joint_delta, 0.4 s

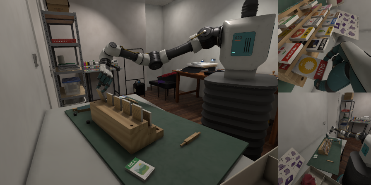R joints 33 60 68 93 -82 -107, 513 -563 190, 59 -13 -80, 19 98 -2, 34, tips 16 13 124, 15 79 125, 6 45 62, -10 43 56, -22 42 51. Torso joints 395. Base. Camera 955 73 387, -74 -61 -29, -63 77 -4

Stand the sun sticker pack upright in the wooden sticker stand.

R397560560585569505485t501516498i501486498m500500501r500499500l500500500 B500500500
